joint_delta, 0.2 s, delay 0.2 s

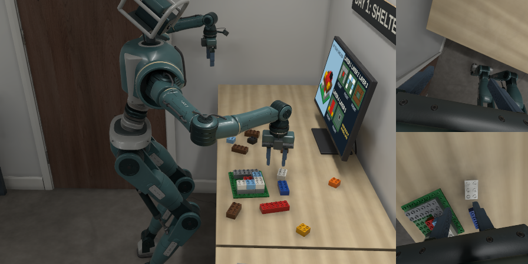R joints 69 69 -71 95 -97 90 -50, 452 -405 75, 0 0 -100, 96 -27 0, 44. L joints 100 89 -83 120 99 -104 33, 332 398 202, 1 0 -100, 0 -100 0, 110. Torso joints 351. Base. Camera 3 -1720 934, 11 87 -47, 99 -13 -1

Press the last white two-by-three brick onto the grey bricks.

R495434496424476488586500 B500500500
